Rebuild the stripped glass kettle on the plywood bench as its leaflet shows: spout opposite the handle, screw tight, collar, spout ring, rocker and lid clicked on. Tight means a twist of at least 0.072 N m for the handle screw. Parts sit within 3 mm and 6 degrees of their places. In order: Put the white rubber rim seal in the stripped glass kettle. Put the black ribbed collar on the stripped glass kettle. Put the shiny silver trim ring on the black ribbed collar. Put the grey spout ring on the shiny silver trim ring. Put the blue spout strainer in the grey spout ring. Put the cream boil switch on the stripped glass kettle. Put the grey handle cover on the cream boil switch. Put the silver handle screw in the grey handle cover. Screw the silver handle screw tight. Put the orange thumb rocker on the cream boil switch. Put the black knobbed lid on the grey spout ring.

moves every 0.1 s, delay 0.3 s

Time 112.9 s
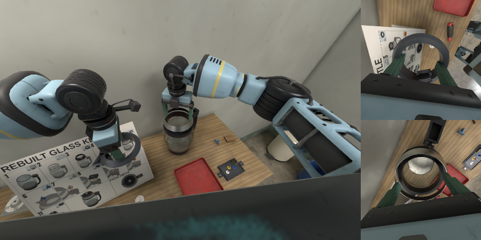C545 R498600351500600500595500469103e567551317 L452590302501600499538499408075e381550278

R500506500
R500506500
R500506500
R500505500
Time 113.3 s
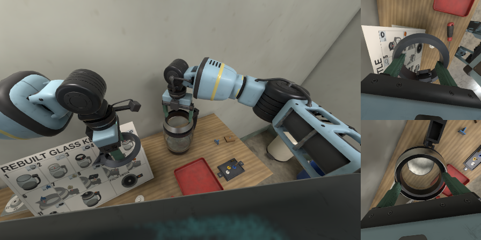C545 R498602351500600500595500469103e567552317 L452590302501600499538499408075e381550278

R500500500
hold
hold
hold
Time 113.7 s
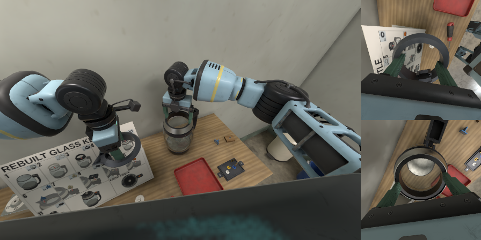C545 R498604351500600500595500469103e567553317 L452590302501600499538499408075e381550278

hold
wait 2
R500500500500500500490
R499500500500500500490
R500500500500500500490
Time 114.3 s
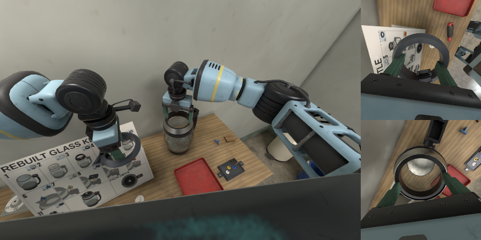C545 R498604351500600500595500469103e567553317 L452590302501600499538499408075e381550278

R500500500500500500495
R500499500
R500496500
R500492500
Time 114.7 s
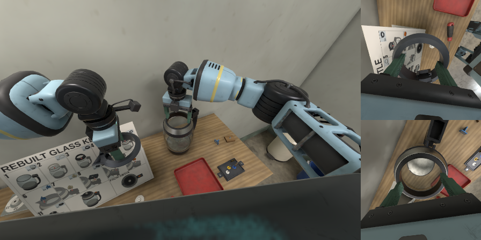C545 R498604351500600500595500469086e567553317 L452590302501600499538499408075e381550278

R500487500
R500486500
R500491500
hold
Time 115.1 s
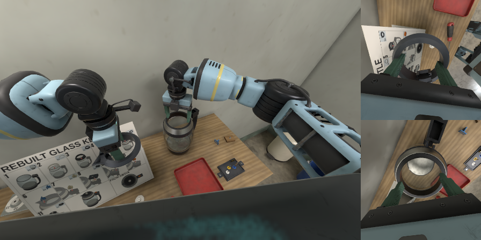C545 R498601351500600500595500469088e567552317 L452590302501600499538499408075e381550278

hold
hold
hold
hold
hold
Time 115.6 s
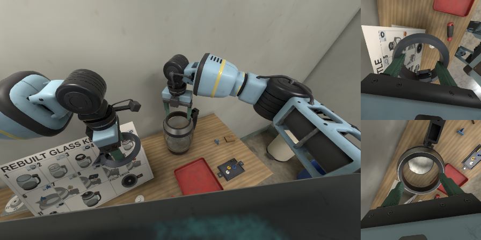C545 R498598351500600500595500469088e567550317 L452590302501600499538499408075e381550278

R512495498500501500460 L509497509
R526490496500503500460 L519495520
R543488495500506500464 L532494532
R555490493500508500500 L540496540500501500500
R560491491500510500500 L544498544
R560492490499511500500 L544500545
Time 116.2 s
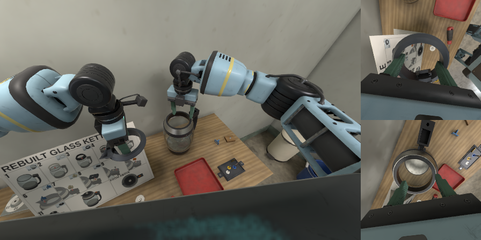C545 R506595350500600500594500467061e573550317 L457588308501600499538499408075e385549282

R560492490499513500500 L544501544501501500500
R561493490500514500500 L543503545
R561494490500514500500 L544505545501501500500
R560494491499513500500 L542507543e558494511
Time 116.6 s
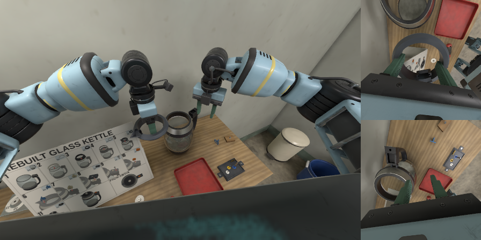C545 R534591346500600500587500450046e601549309 L478588329500600499537499407075e410548296

R560495491499513500500 L535512536501501500500e551496506
R560495491500513500500 L526516527
R560495490500512499500 L515519515
R559495490499511499500 L506517506501500499500
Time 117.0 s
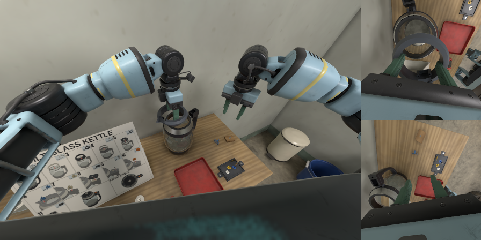C545 R557589342499600500577501436046e616548299 L493590345500600499536499407075e429547301

R554497491499508500500 L500511502
R548498493500506500500
R536501495500504499500
R524502496
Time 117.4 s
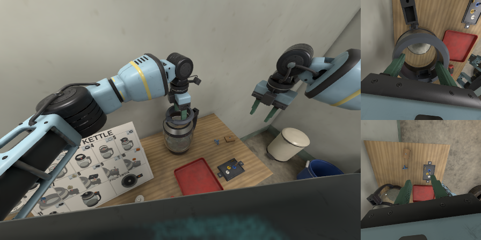C545 R582587338499600500564500423046e631547283 L499597351500600499535499406075e441549302

R511502498
R503500500
hold
hold
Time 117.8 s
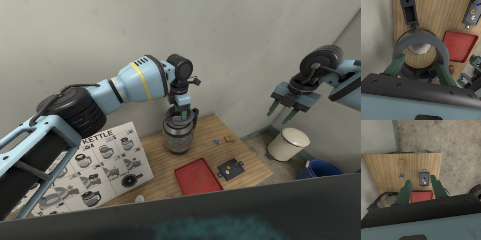C545 R596587336500600500561500421046e638547273 L499598351501600499535499406075e440549302

L500500500
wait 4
L498502500
L497503501
L496504501500499500500
L496504501
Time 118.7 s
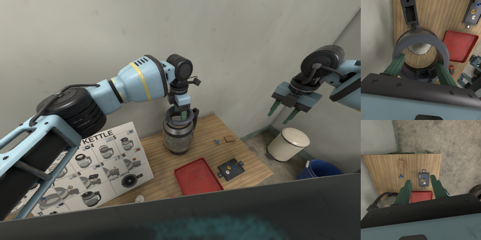C545 R596587336500600500561500421046e638547273 L499598351501600499535499406075e440550302

L497505501
L499505500
L500505500
L500505500
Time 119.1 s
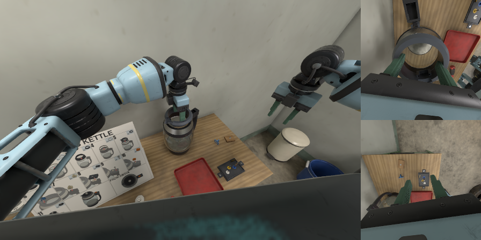C545 R596587336500600500561500421046e638547273 L497600351501600499536499407075e439551301

L500506500
L500506500
L500506500
L500505500
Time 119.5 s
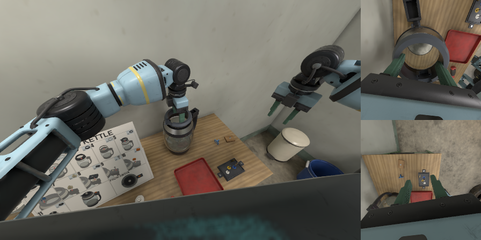C545 R596587336500600500561500421046e638547273 L497601352501600499536499407075e439552301

L500505500
L500505500
L500506500
L500506500
